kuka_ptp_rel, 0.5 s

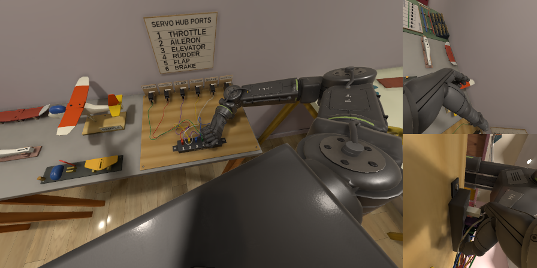R joints 69 68 -99 114 -31 62 12, 325 -130 31, 17 83 -53, -95 29 15, 15, tips 14 20 91, 14 59 91, 5 37 59, -8 34 54, -18 33 49. L joints -12 106 42 140 -111 60 -12, 461 210 361, 68 -69 -25, -56 -71 43, 81, tips 13 10 103, 18 -89 104, 3 -89 105, -11 -90 102, -24 -88 86. Torso joints 703. Base. Head -26 60. Camera 112 -29 490, 44 -21 -87, -43 -90 0

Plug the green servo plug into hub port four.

R: PTP_REL {A1 0.89, A2 2.86, A3 0.51, A4 1.26, A5 0.31, A6 2.02, A7 0.28}
R: GRIP(16.5)
R: SET_thumb({thumb_x -0.9, thumb_y 2.2, thumb_z -0.2})
R: SET_index({index_x 0.4, index_y -2.3, index_z -0.1})
R: SET_middle({middle_x 0.0, middle_y 0.1, middle_z 4.1})
R: SET_ring({ring_x 0.0, ring_y -0.3, ring_z 1.4})
L: PTP_REL {A1 0.04, A2 0.00, A3 0.02, A4 0.08, A5 0.00, A6 0.06, A7 0.06}
